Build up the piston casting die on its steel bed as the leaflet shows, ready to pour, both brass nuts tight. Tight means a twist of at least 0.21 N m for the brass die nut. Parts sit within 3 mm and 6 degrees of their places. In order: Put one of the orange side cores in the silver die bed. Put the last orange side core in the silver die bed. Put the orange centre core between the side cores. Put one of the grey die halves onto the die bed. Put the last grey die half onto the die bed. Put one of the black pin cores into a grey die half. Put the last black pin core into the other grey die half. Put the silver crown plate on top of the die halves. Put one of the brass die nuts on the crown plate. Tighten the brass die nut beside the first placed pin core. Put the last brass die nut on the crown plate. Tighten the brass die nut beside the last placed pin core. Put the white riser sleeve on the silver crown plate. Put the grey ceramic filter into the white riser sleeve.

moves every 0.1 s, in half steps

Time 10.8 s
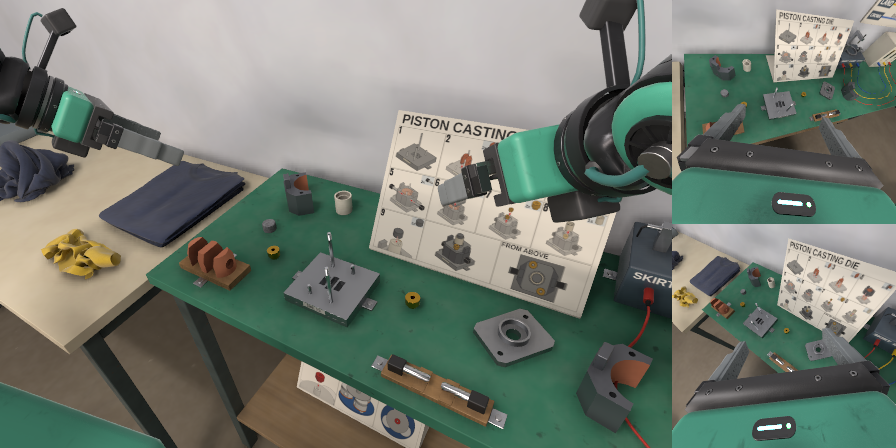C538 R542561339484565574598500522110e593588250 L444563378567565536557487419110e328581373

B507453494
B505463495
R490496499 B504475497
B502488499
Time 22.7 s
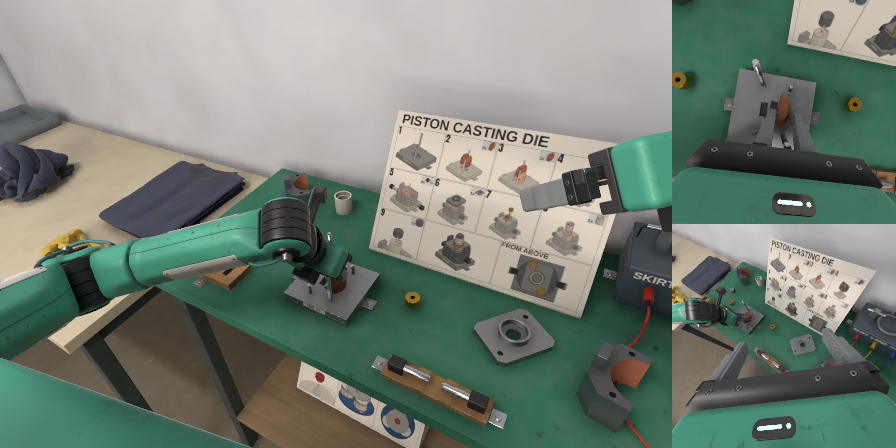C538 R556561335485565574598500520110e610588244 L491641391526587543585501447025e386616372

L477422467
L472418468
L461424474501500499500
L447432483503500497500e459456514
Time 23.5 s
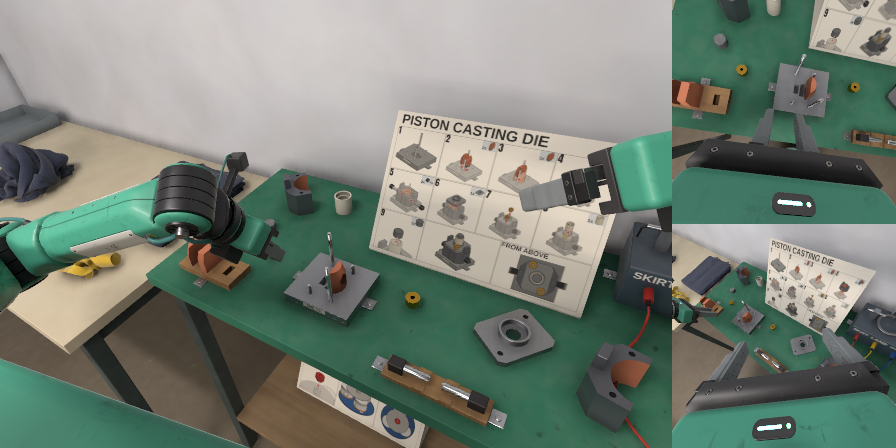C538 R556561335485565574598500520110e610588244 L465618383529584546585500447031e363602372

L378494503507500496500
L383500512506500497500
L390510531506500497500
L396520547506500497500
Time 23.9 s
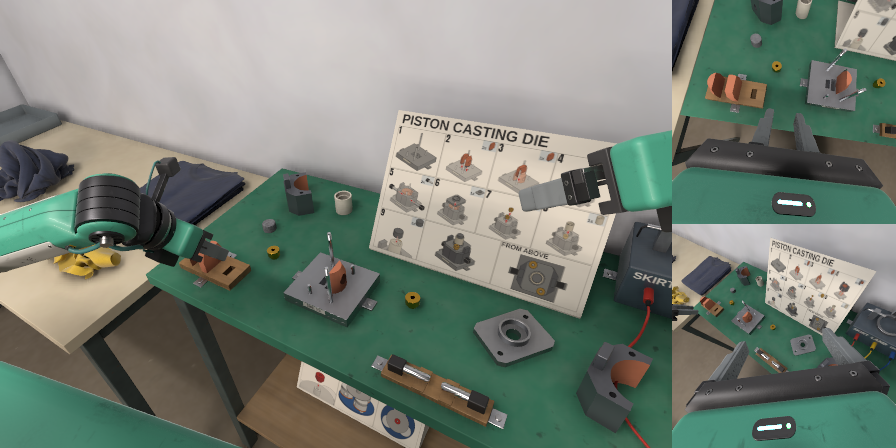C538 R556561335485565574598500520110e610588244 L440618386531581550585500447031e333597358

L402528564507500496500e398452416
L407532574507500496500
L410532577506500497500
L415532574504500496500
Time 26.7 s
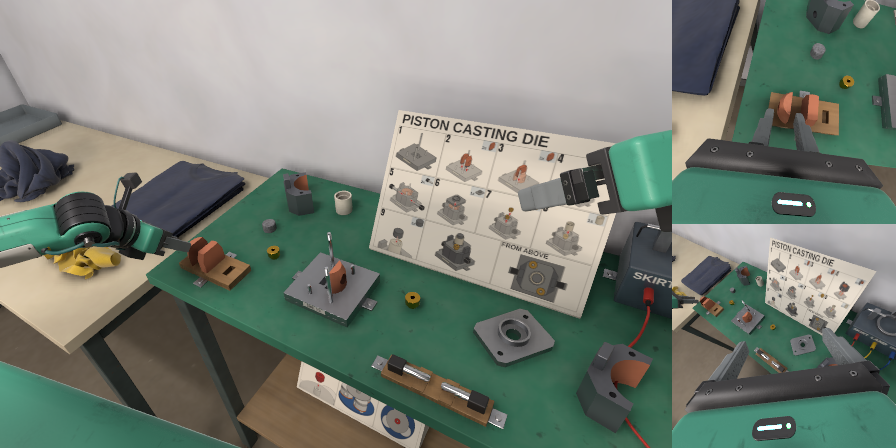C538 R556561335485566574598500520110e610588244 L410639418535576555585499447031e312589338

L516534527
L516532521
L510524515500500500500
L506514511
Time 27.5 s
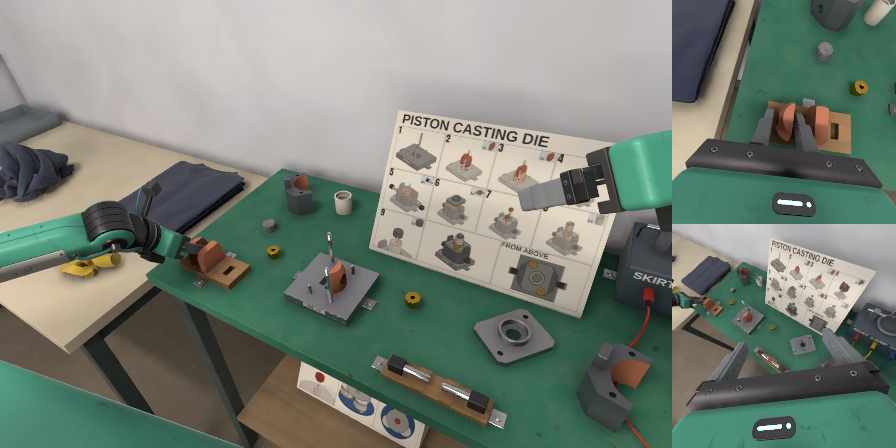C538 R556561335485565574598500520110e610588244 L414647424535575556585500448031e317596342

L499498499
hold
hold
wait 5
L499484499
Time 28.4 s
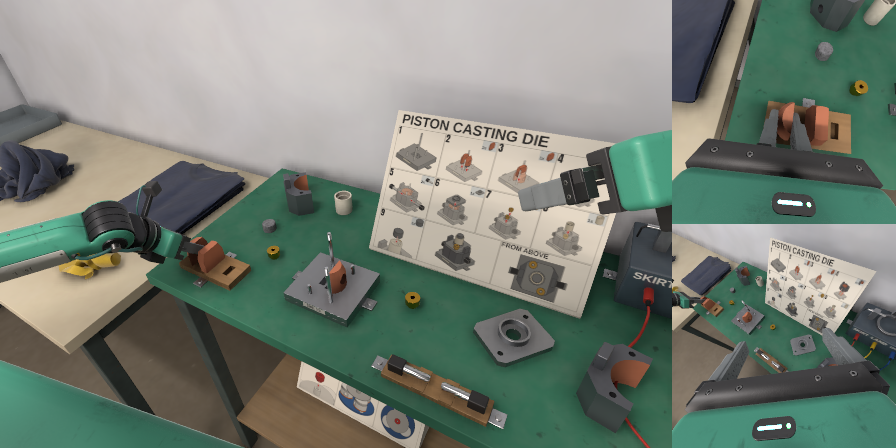C538 R556561335485566574598500520110e610588244 L414647424535575556585500448018e317596342

L499468499e499486504
L499440499e496476504
L500416497e497474506
L507406493e500478508
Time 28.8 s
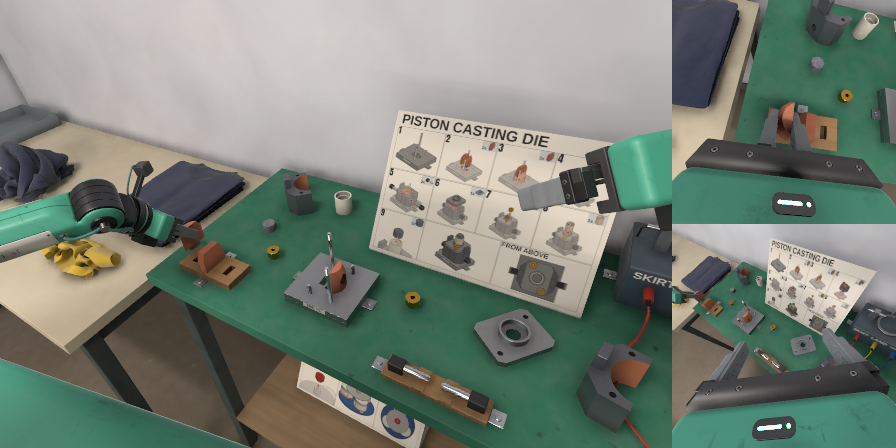C538 R556561335485566574598500520110e610588244 L414634424534575556585500448018e316591342

L515410493e507484515
L535432487
L559458479
L586488468
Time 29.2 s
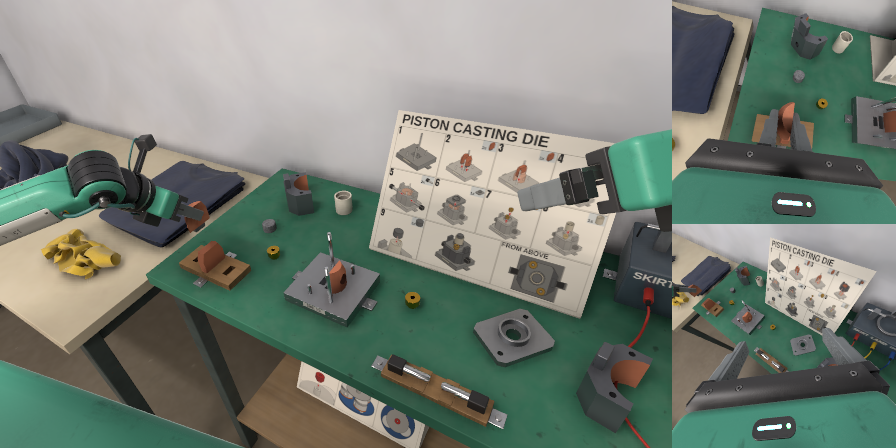C538 R556561335485566574598500520110e610588244 L423622421534575556585500448018e320590347

L602506462
L612516458
L615518458e592548557
L616518456e597544554
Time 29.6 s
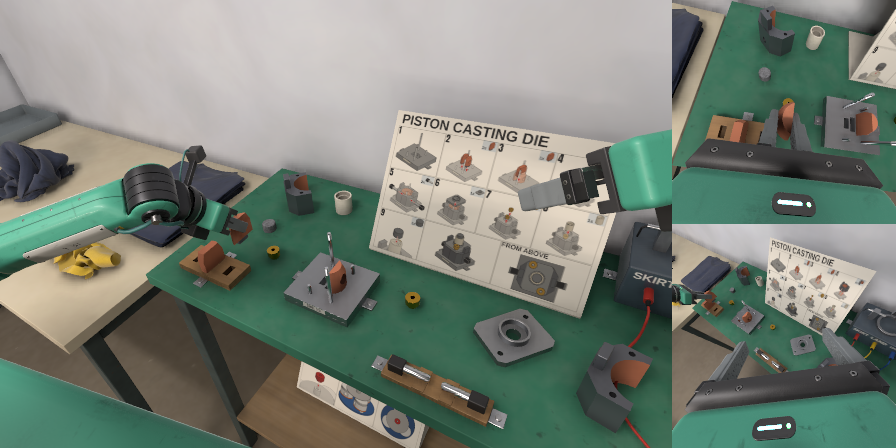C538 R556561335485566574598500520110e610588244 L447626412534575556585500448018e337601359

L618516455e607544550
L616518456e611542543
L614518459e611538534
L602520462e601534525
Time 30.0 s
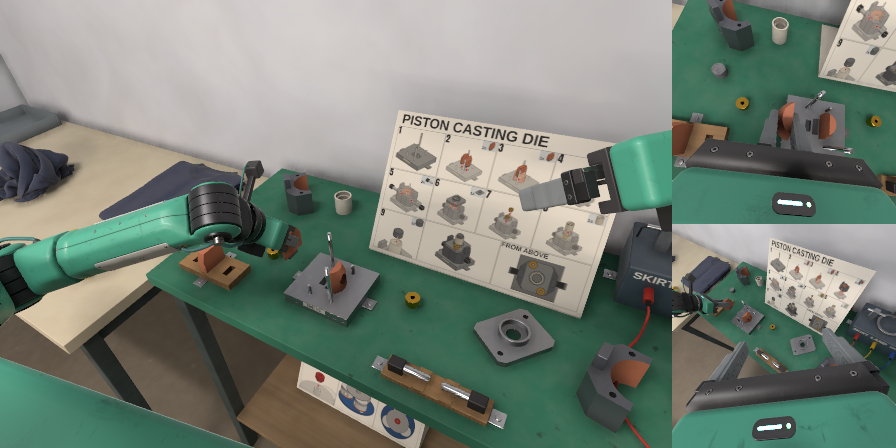C538 R556561335485566574598500520110e610588244 L469630405534575556585500448018e360610368

L584522467e585528515
L559522476
L535524484
L515520490
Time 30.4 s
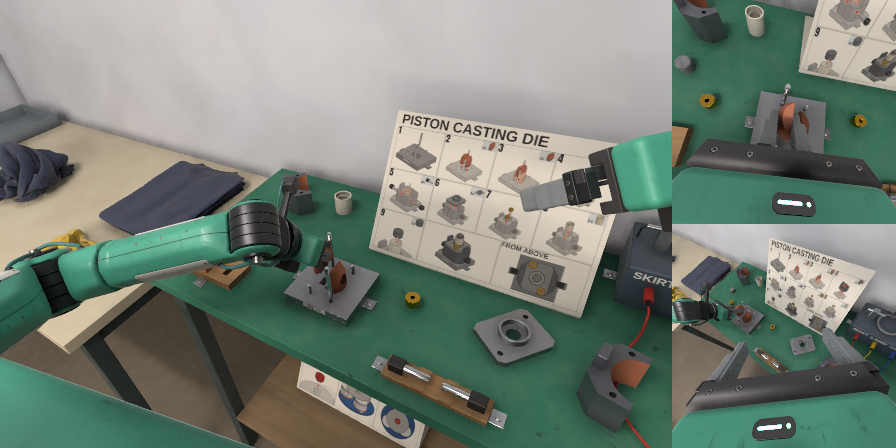C538 R556561335485565574598500520110e610588244 L484636399534575556585500448018e374615370

L501512496501500499500
hold
hold
L499496499
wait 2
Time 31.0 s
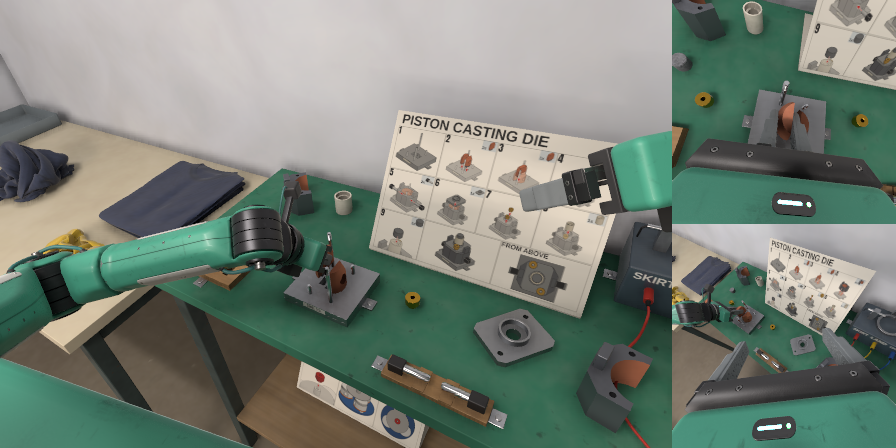C538 R556561335485565574598500520110e610588244 L485637399535575557585500448018e374616369

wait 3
L497500497
L499504499
L497506500500502500500
L497508500
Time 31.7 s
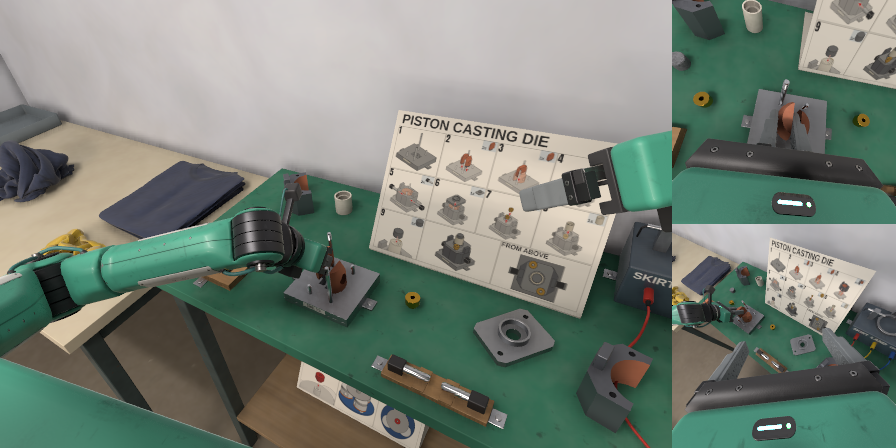C538 R556561335485565574598500520110e610588244 L485638399535575556585500448018e374616369

L496508499
L497508497
L497508497
L497508497
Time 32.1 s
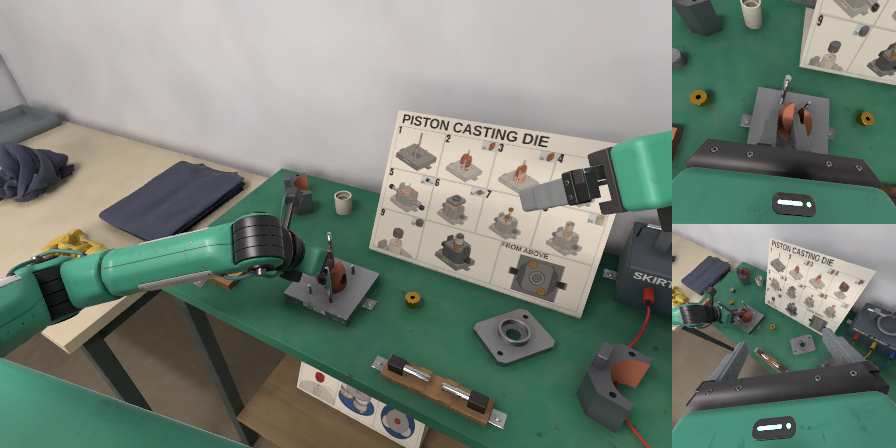C538 R556561335485565574598500520110e610588244 L484641399535575556585500447018e374618368

L499508499
L499508499
L497508497
L496508499
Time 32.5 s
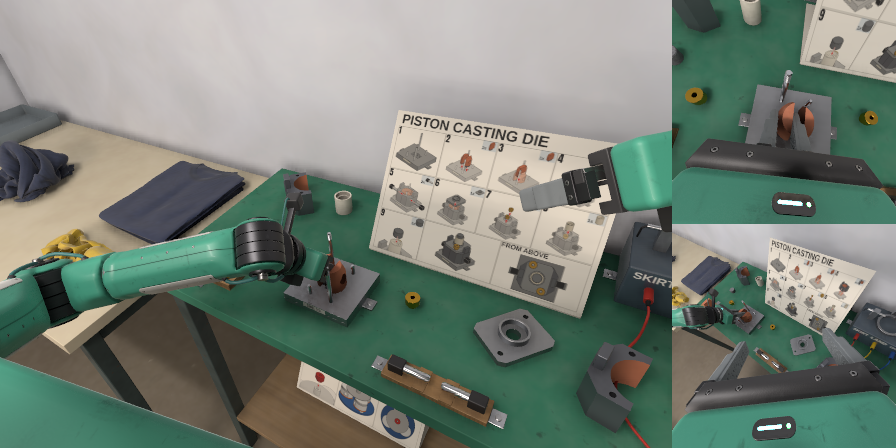C538 R556561335485565574598500520110e610588244 L485643399535575556585500447018e373619368

L496508499
L497508500
L497508500
hold
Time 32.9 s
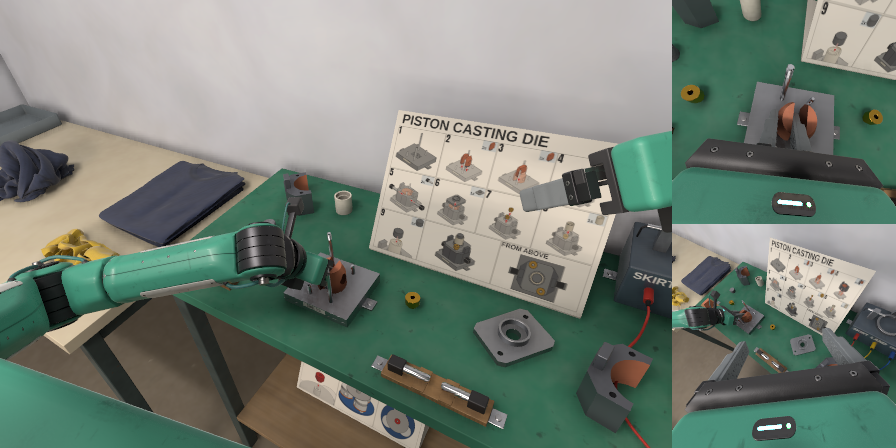C538 R556561335485565574598500520110e610588244 L485645399535575556585500447018e373619367

hold
hold
L497498500
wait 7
L499498499500500500510
L499498499500500500507
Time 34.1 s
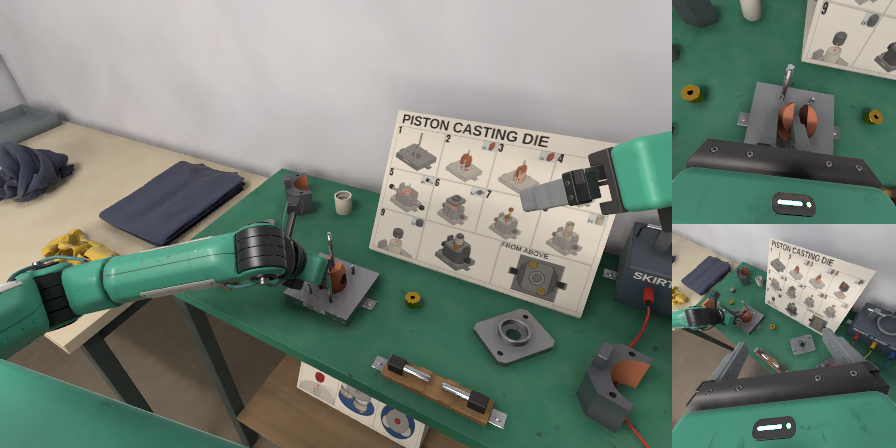C538 R556561335485565574598500520110e610588244 L485645399535575556585500447024e373619367

hold
hold
hold
hold
L493492493
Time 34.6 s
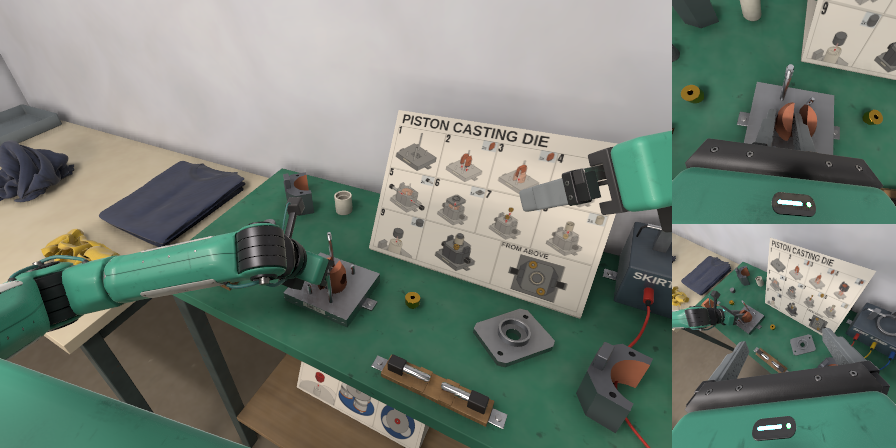C538 R556561335485565574598500520110e610588244 L485645399535575556585500447025e373619367

L487484485
L480466472
L472450462
L464442463500504506500
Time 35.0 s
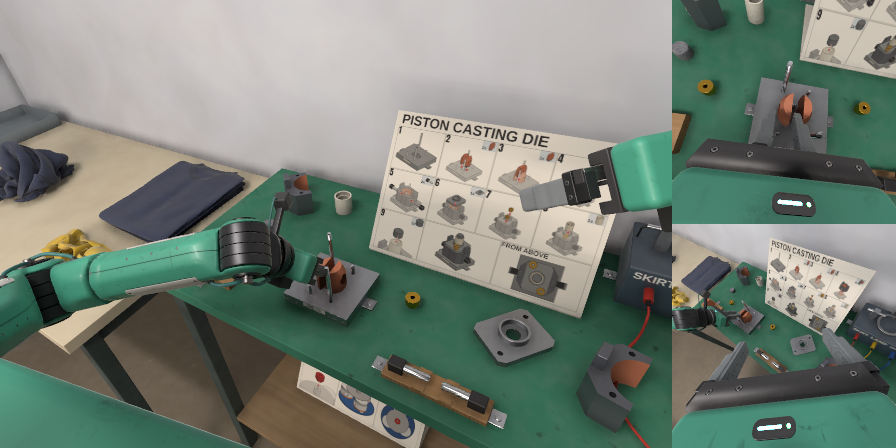C538 R556561335485565574598500520110e610588244 L480637393535575556585500447025e371618368

L455446468499512513500
L445460488498524523500
L434476508496534533500
L420490531494548544500
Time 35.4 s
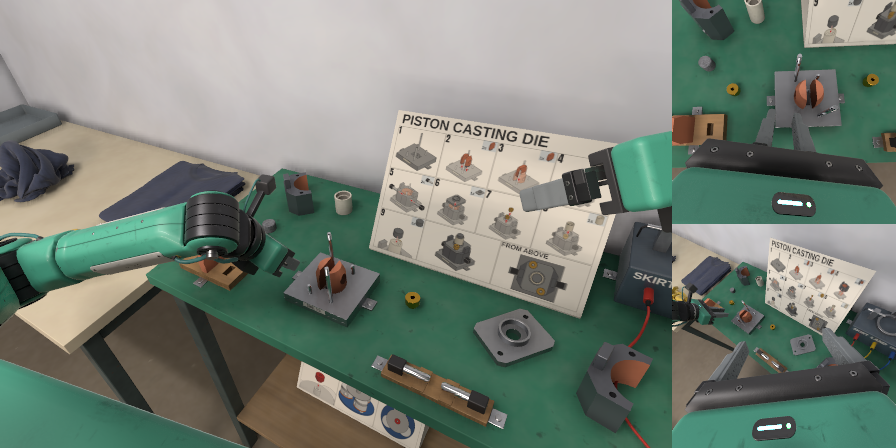C538 R556561335485565574598500520110e610588244 L468630392530582548570515430025e362608370

L412500543491560550540
L406502549488566547540
L405502550487570546533
L403500549485572541500
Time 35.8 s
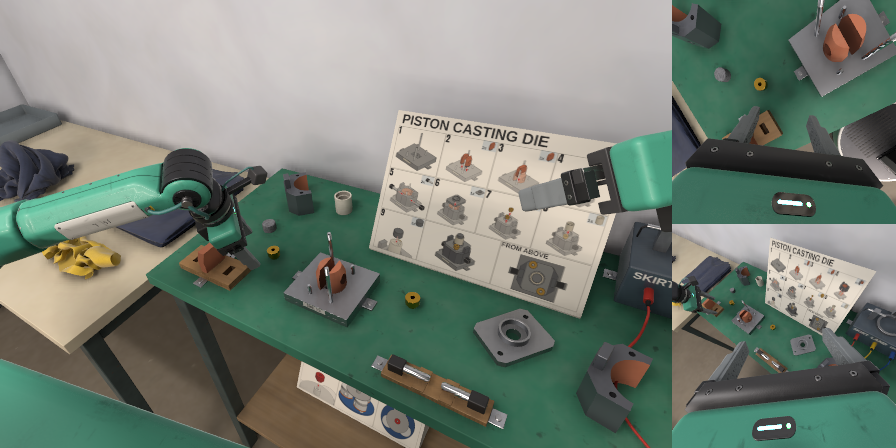C538 R556561335485565574598500520110e610588244 L448631403518594529521525405070e349595369

L405500547481574537500
L409500546479574533500
L415500546479570527500
L429506537481560520500
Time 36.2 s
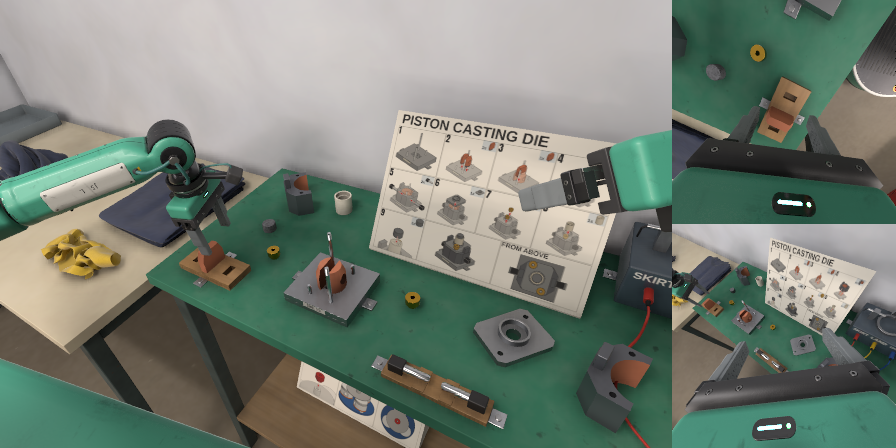C538 R556561335485565574598500520110e610588244 L429632413505600507466509406070e343587368

L444514527485546513500
L464522515492530509500
L479524508494516506500
L492518503
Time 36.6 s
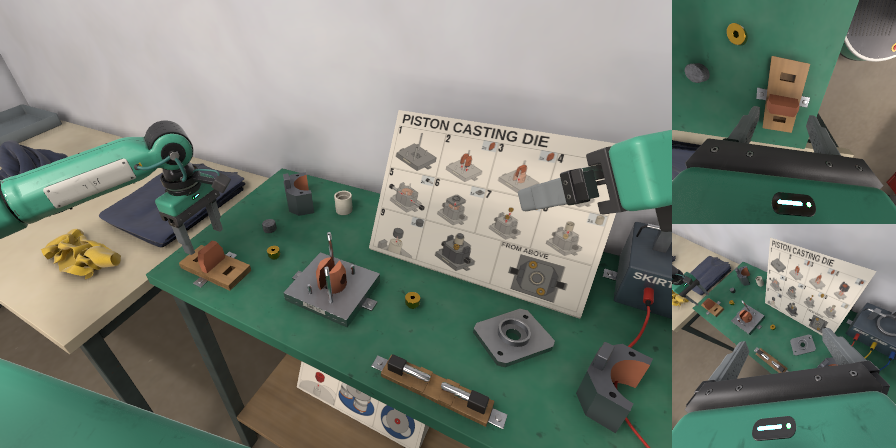C538 R556561335485565574598500520110e610588244 L422636417500600499448500415070e343587367

L497512500
hold
L500500497
hold
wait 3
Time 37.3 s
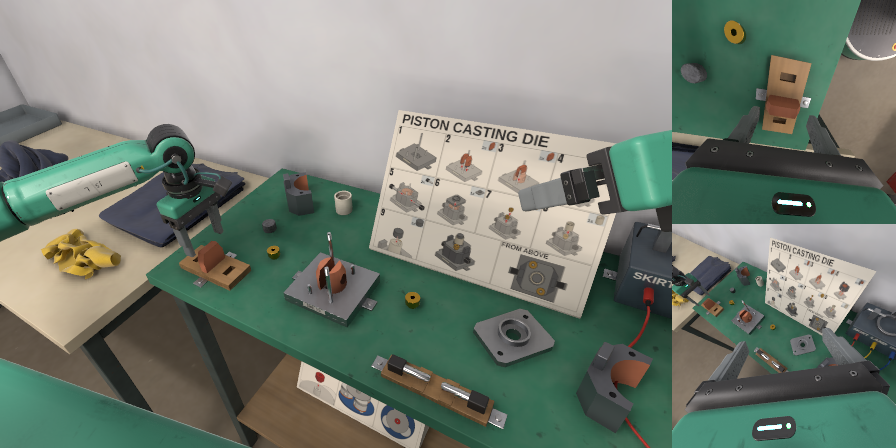C538 R556561335485565574598500520110e610588244 L422638417500600500448500415070e343587367

hold
L500506500500502500500
L500514500
L501524499
L501532499503502500500
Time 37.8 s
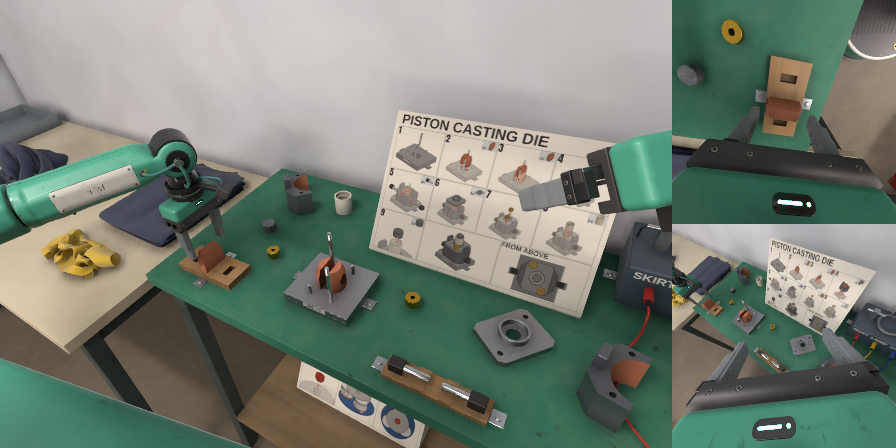C538 R556561335485565574598500520110e610588244 L423641417500600500447500415070e343589367

L500534500
L499530499
L499520499
L499512499
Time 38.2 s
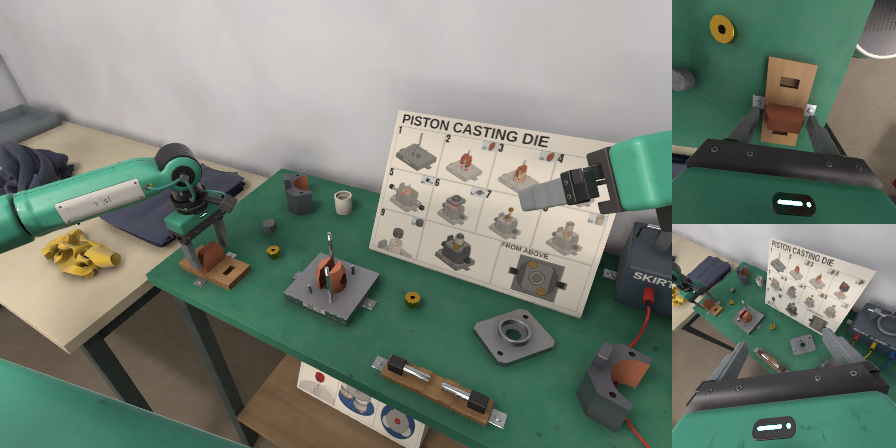C538 R556561335485565574598500520110e610588244 L423647417500600501446501416070e343591367

L499506499
hold
L499498499
L499498499500500500460
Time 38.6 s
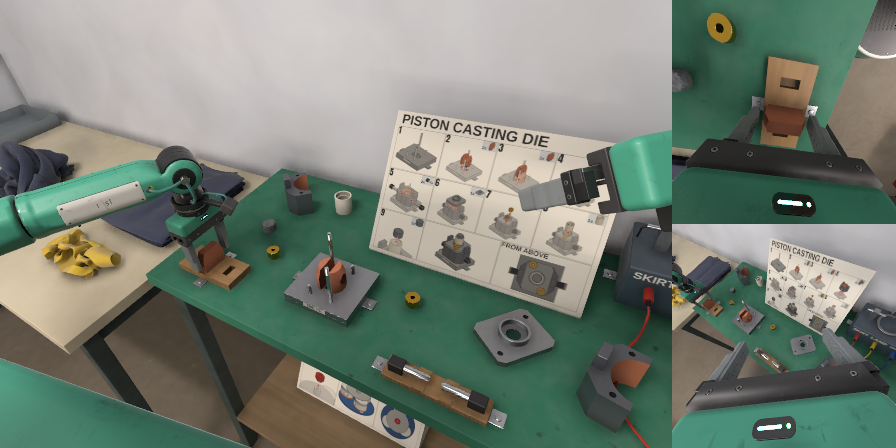C538 R556561335485565574598500520110e610588244 L423648417500600501446501416070e344591367

L499498499500500500460
L499498499500500500460
L499498499500500500490
L499498499500500500490
L499498499500500500490
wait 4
L499486499
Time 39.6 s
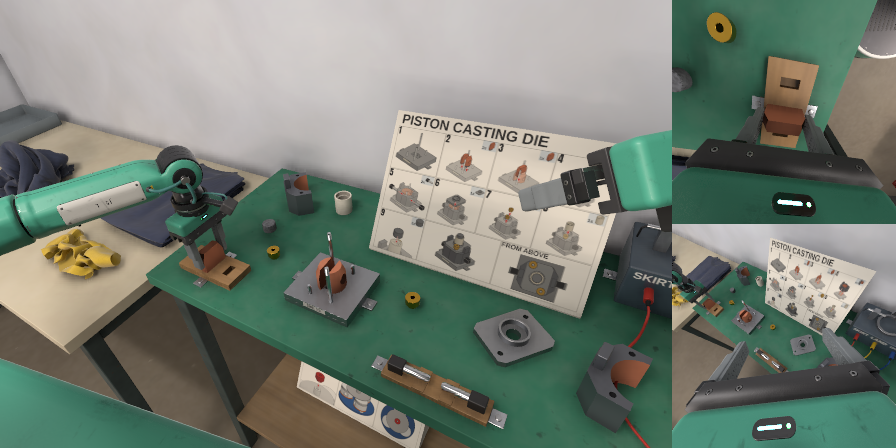C538 R556561335485565574598500520110e610588244 L423648417500600500446500416057e344591367

L500472497
L503448497
L507428496
L524424490
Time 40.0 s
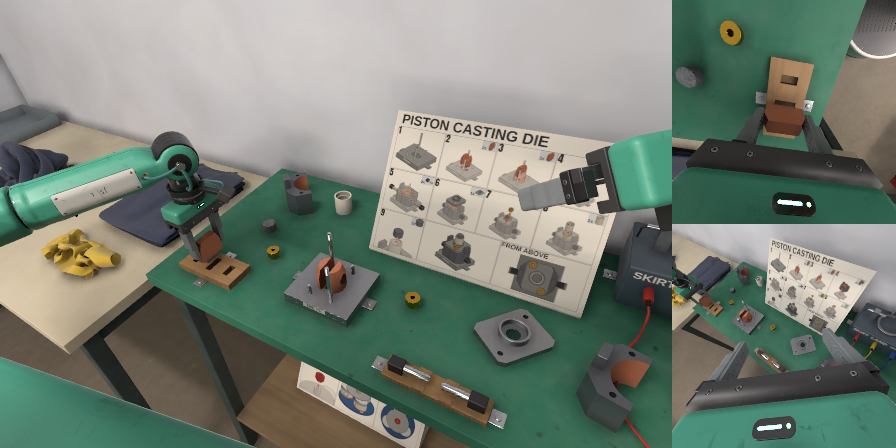C538 R556561335485566574598500520110e610588244 L423639417500600500447500415057e344588368

L543436484
L569456477
L588472471e563494533
L604484464e577498535
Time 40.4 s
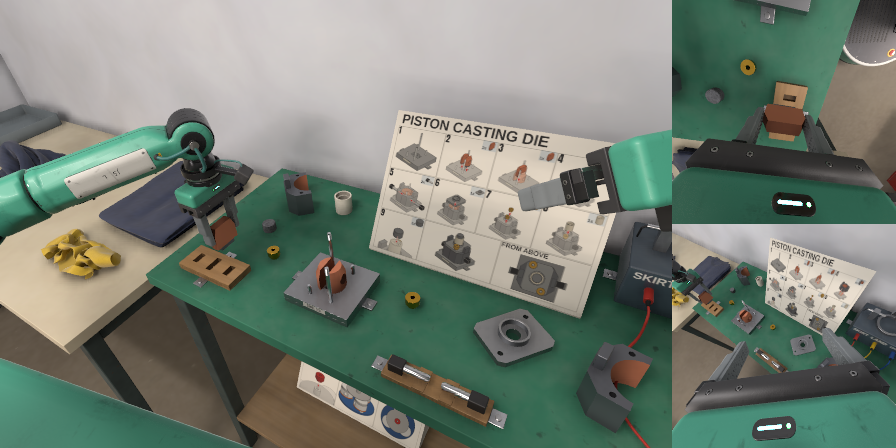C538 R556561335485566574598500520110e610588244 L437630413500600500446500416057e353586373

L612486461
L615486461
L614486462
L612486461501500499500
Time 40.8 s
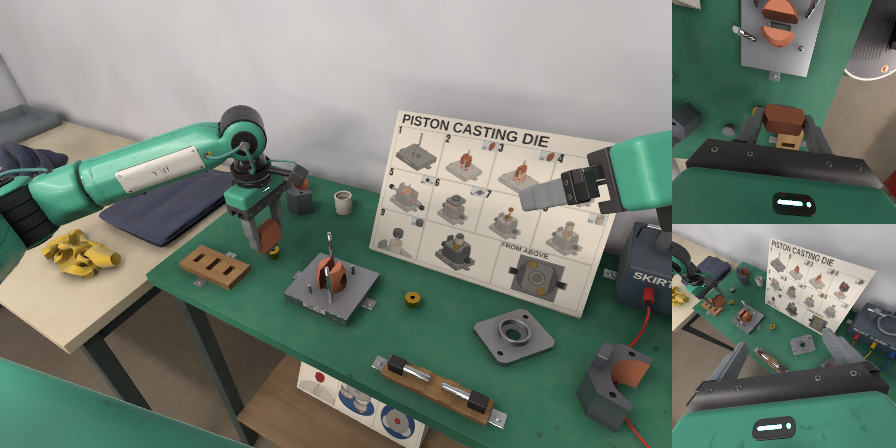C538 R556561335485566574598500520110e610588244 L462627405500600500447500415057e373586380

L609488461
L597494465
L579500473
L555506480
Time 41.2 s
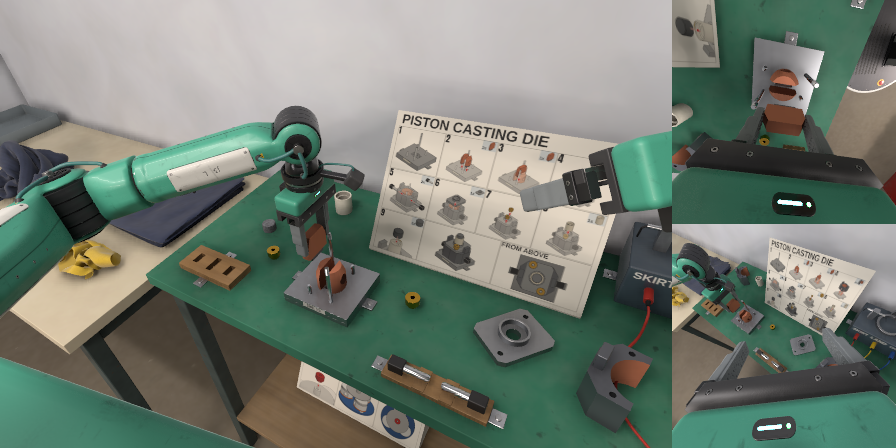C538 R557561335485565574598500520110e610588244 L483627398500600501447500415057e392586382

L532512487
L513514493
L501508496
L496502499
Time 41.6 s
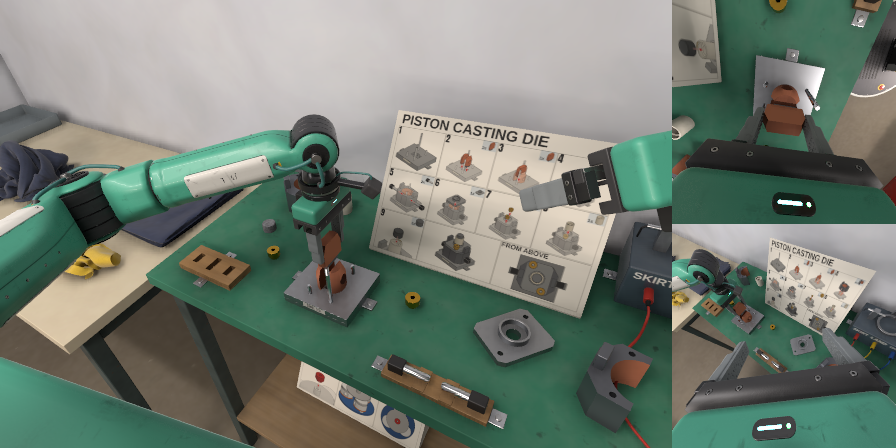C538 R556561335485565574598500520110e610588244 L488630396500600501447501415057e396588382

hold
hold
hold
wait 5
L496500499
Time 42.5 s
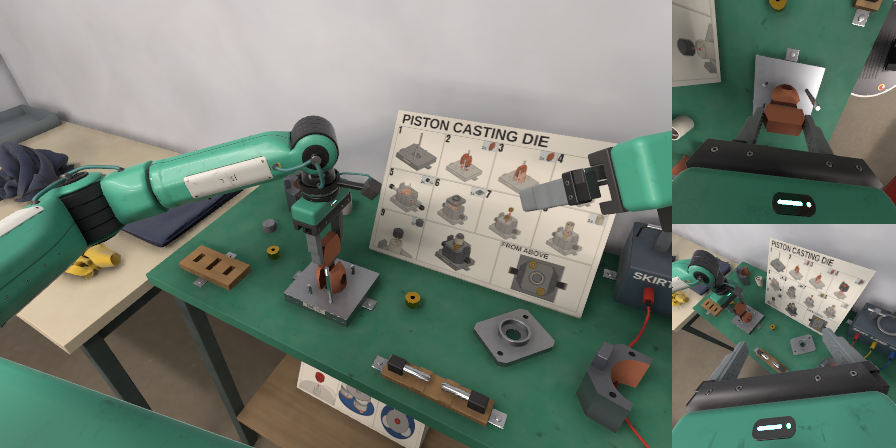C538 R556561335485565574598500520110e610588244 L488630396500600501447501416057e396588382

L496504499
L496506499
L497506497
L497508497
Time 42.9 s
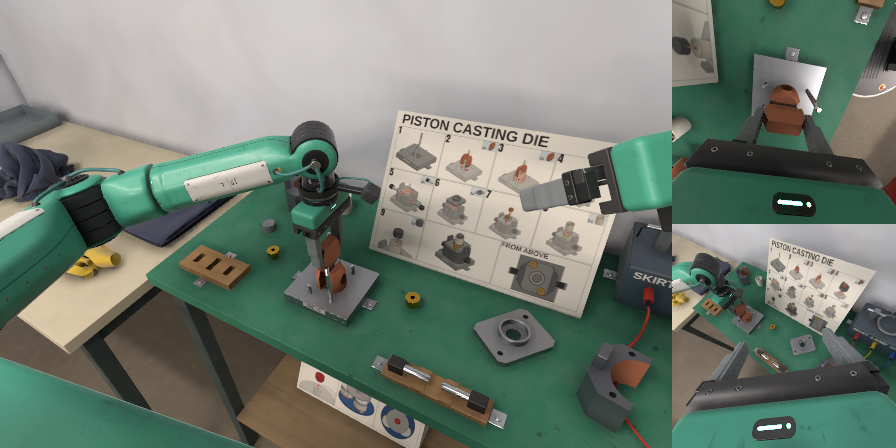C538 R556561335485565574598500520110e610588244 L488633396500600501447501416057e396589382

L499508499
L499506499
L499506499
L496506499
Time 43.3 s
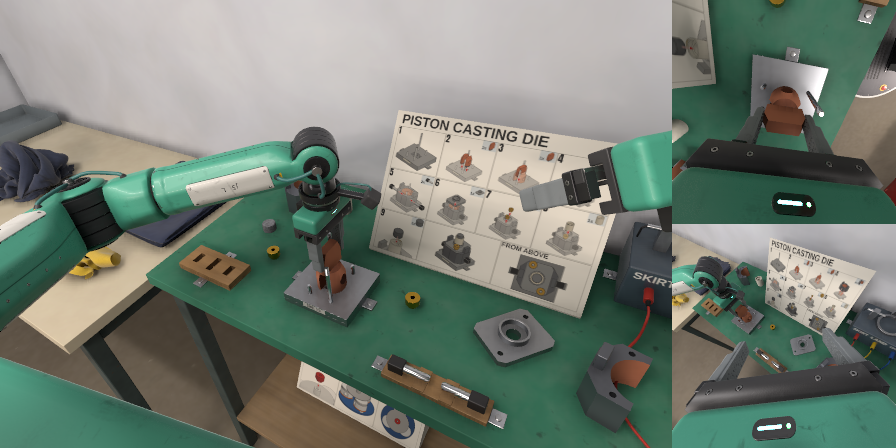C538 R556561335485565574598500520110e610588244 L488635396500600501446501416057e395590381

L496506499
L497506497
L499508499
L499508499
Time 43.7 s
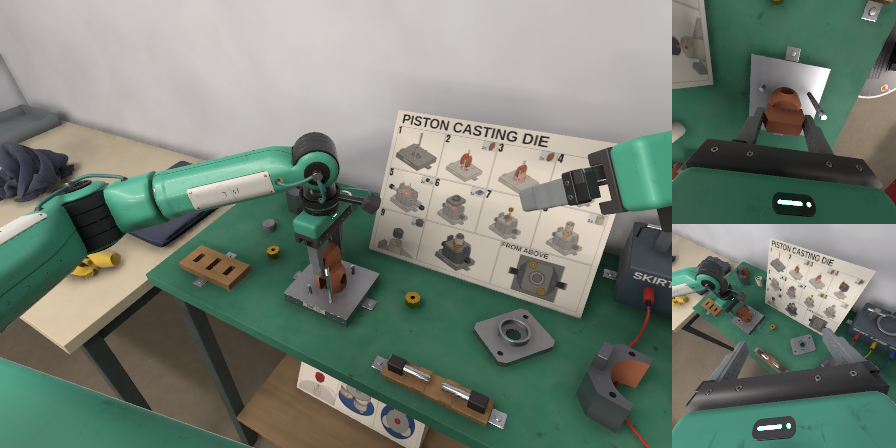C538 R556561335485565574598500520110e610588244 L488638396500600501446501416057e395591381

L499508499
L497506497
L496506499
L497506500
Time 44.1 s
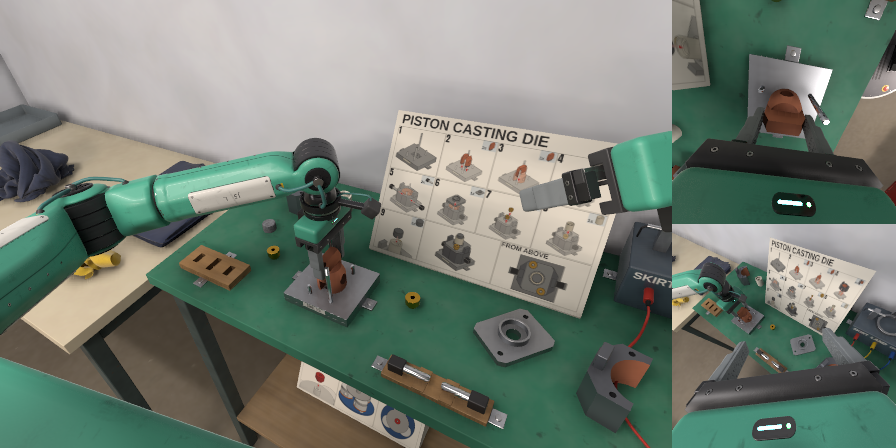C538 R556561335485565574598500520110e610588244 L488640396500600501446501416057e395592381

L499508499
L499508499
L496506499
L496506499
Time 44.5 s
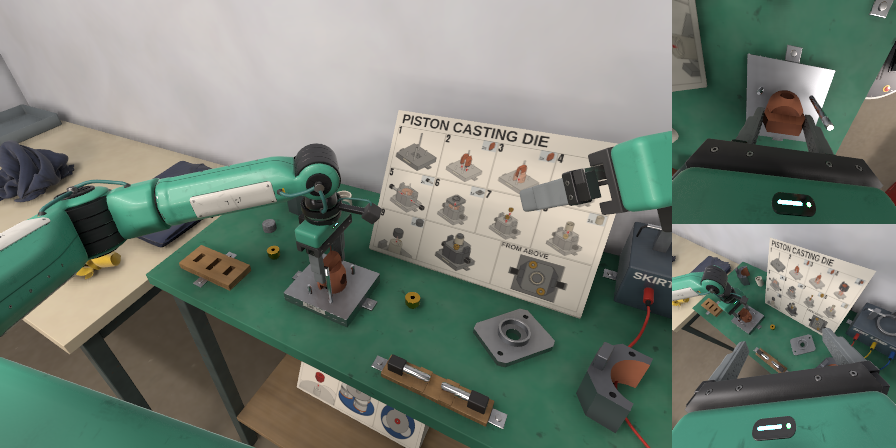C538 R556561335485565574598500520110e610588244 L488642396500600501446501416057e395593381

L497506497
L499508499
L499508499
L499508499
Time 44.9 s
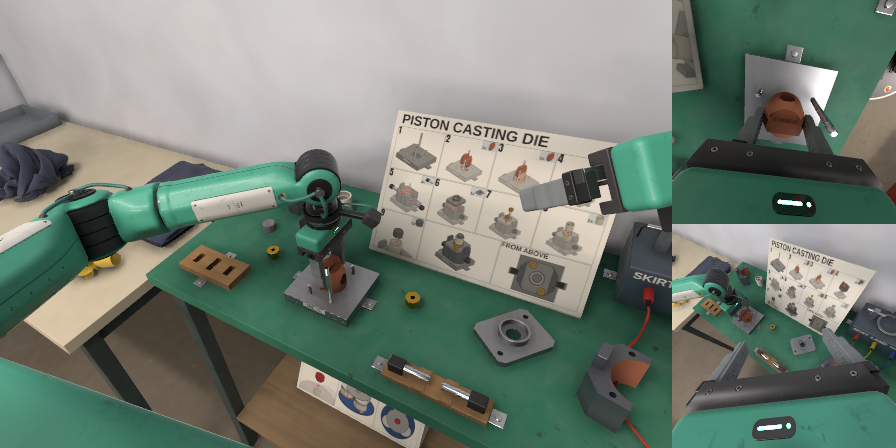C538 R556561335485565574598500520110e610588244 L488645396500600501447501416057e395594380

L499506499
L497506500
L496504499
L496502499
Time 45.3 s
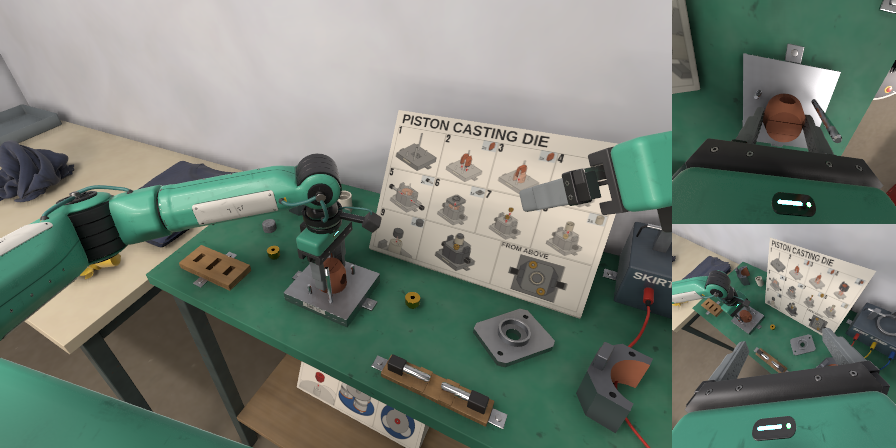C538 R556561335485565574598500520110e610588244 L488647396500600501447501416057e395595380

hold
hold
L499496499
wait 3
L496498499500500500510
L496498499500500500509
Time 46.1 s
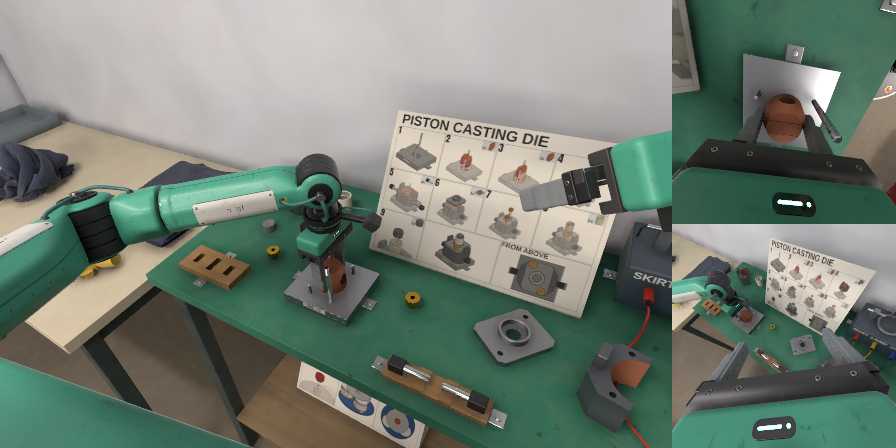C538 R556561335485565574598500520110e610588244 L488647396500600501446501416057e395595380

hold
L499498499
hold
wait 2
L499488499
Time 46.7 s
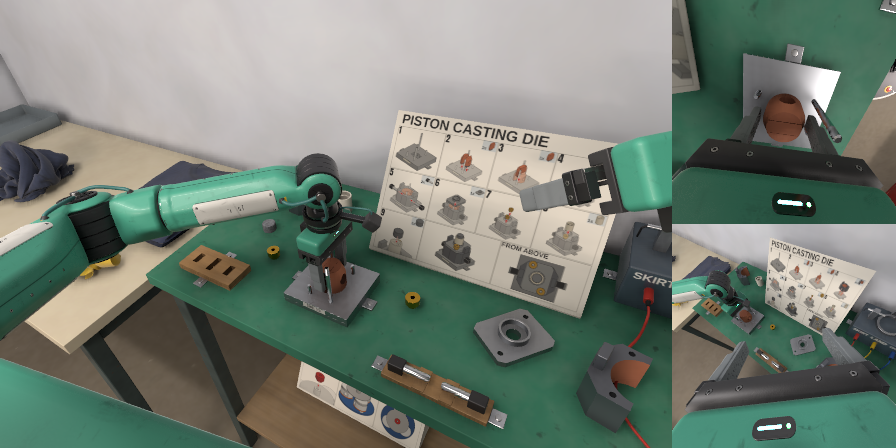C538 R556561335485565574598500520110e610588244 L488647396500600501446500416066e395595380

L499472499
L497446497
L497424497
L496410502503496500500
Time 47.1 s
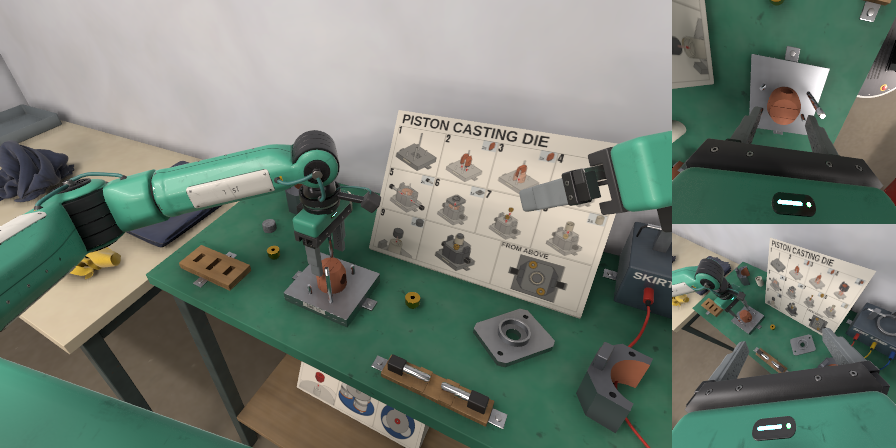C538 R556561335485565574598500520110e610588244 L488634396500600501447501415066e395590381

L495410509503490500500
L488428524506476500500
L481452540511460500500
L474478559518442498500
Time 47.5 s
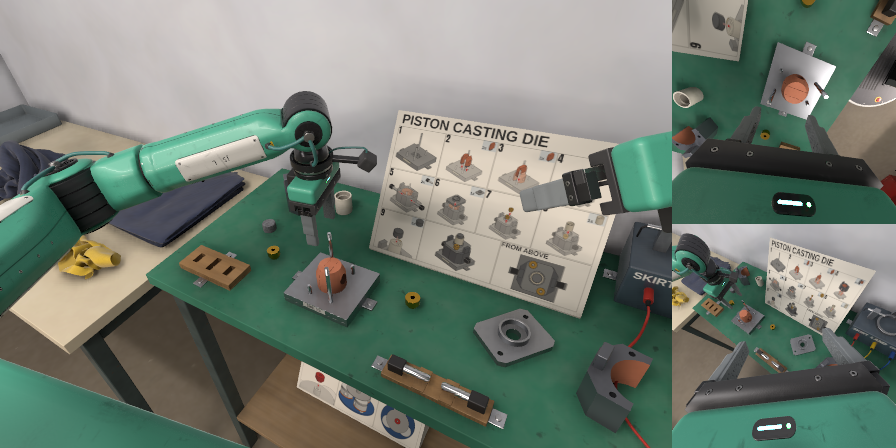C538 R556561335485565574598500520110e610588244 L485621403499600508467507406066e395583383

L468494574523428497462
L464504584525420494500
L464506587529416489500
L464506587531416485500
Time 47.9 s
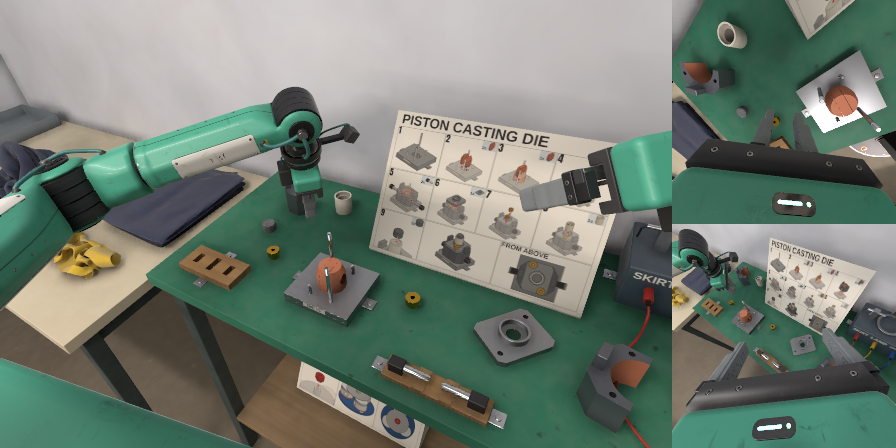C538 R556561335485565574598500520110e610588244 L478622421495597525527526407028e392582383

L464506587532418481500
L464506587532420475500
L464504587532420472500
L464504587533422468500e498528496
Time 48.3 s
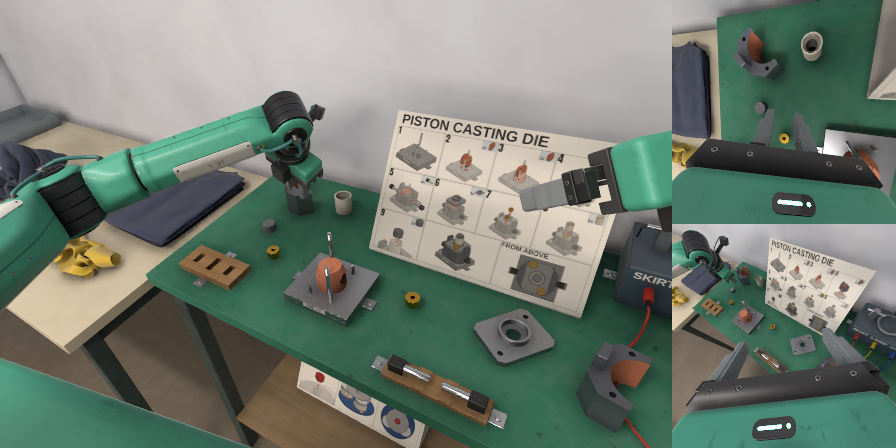C538 R556561335485565574598500520110e610588244 L472623438492591541573533441028e389584382

L464504587536424465500
L464504584536428462500
L465504580535434461500
L470510569528446465500
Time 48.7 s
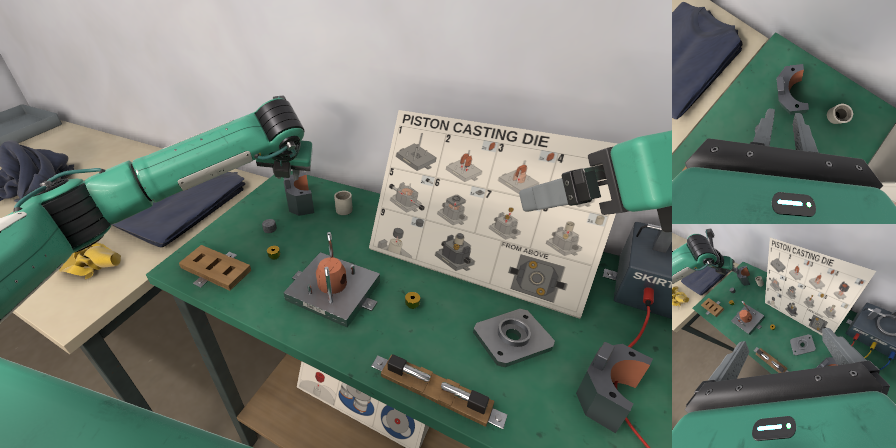C538 R556561335485565574598500520110e610588244 L464624458488580559599514501028e388590381

L477516556522458471500
L485520541517474480500
L491524527510486490500
L493518513506494497500
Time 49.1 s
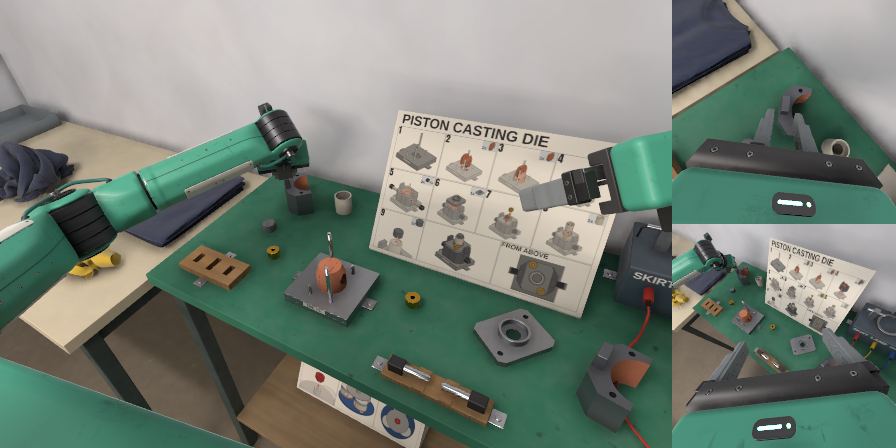C538 R556561335485565574598500520110e610588244 L461629466487576564598501519028e390594380

L496510504
L497504500
hold
hold
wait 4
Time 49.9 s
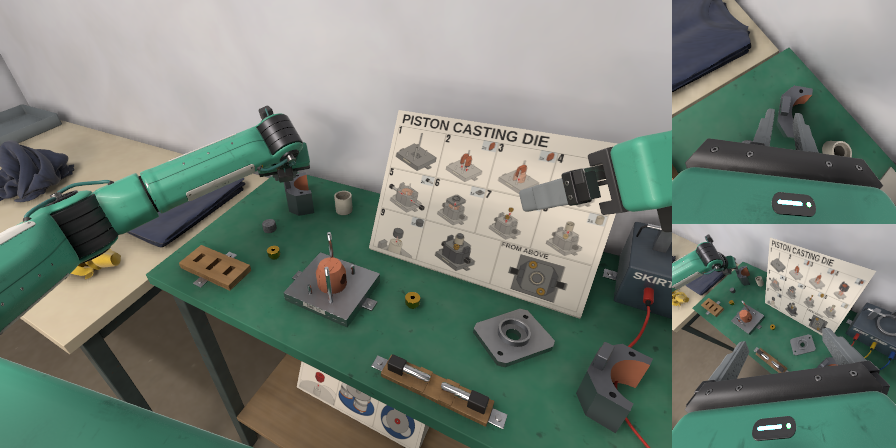C538 R556561335485565574598500520110e610588244 L461630467487575564598501519028e390595380

L497504506
L496510513500500497500
L495520520
L495528526
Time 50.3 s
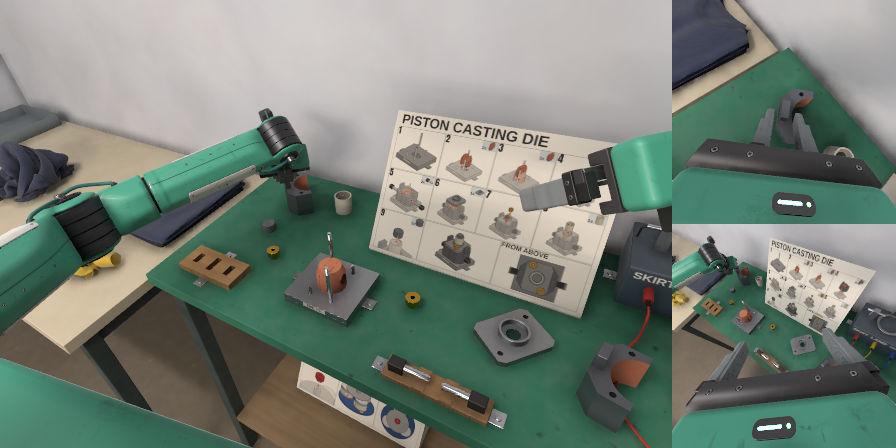C538 R556561335485565574598500520110e610588244 L461634470488576564598500519028e391596380

L495530526
L493526524
L493518516
L495510509
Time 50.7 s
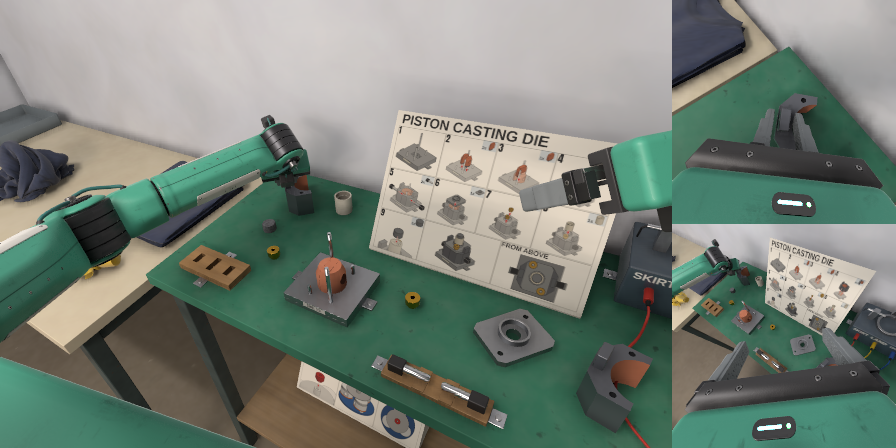C538 R556561335485565574598500520110e610588244 L460639475488576564598500519028e394597380

hold
hold
L499498499500500500472
hold
